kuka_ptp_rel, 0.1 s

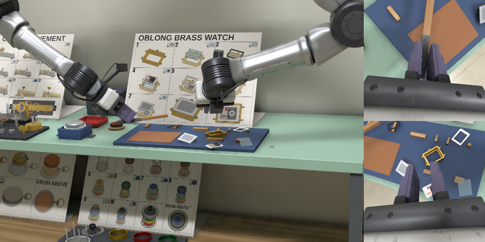R joints 14 44 -103 120 127 68 95, 193 -115 969, 75 33 -57, 40 -92 0, 21. L joints 32 49 -113 112 138 39 91, 232 146 921, 48 -54 -69, -73 -68 3, 12. Torso joints 613. Base. Camera -1285 -562 1331, 91 33 -25, 33 -94 -5

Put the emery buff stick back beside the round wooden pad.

L: PTP_REL {A1 -1.52, A2 -0.74, A3 1.42, A4 0.14, A5 0.86, A6 3.58, A7 1.05}
L: GRIP(0.0)
